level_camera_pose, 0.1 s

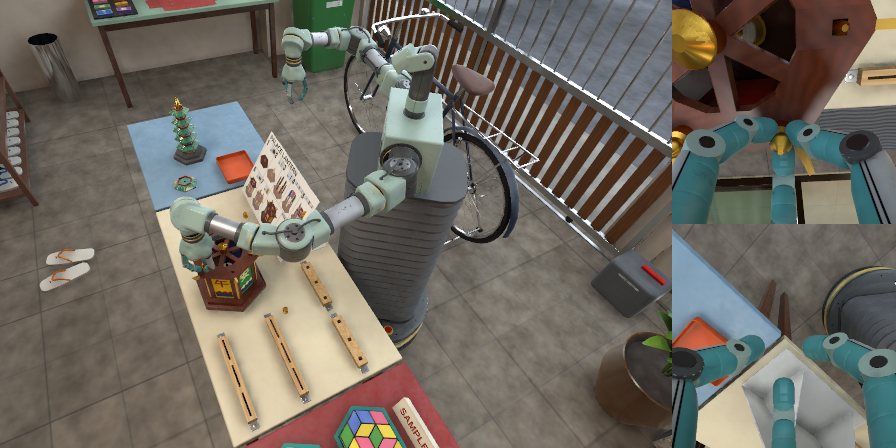R -112 936 1487, 0 100 0, 70 0 -71, 34, tips 0 -25 146, 21 12 147, -22 12 146. L -328 1021 688, 0 100 0, 81 1 -59, 9, tips 0 10 146, 12 -7 146, -11 -7 146. Base. Camera 1241, 5 76 65, 100 -7 0
R472734622500600500570500429034t500500500i500500500m500500500 L418755422500600500581501441009t500500500i500500500m500500500 B500500500

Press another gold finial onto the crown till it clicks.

L418758422500600500581500441000t501486492i479512487m520510487
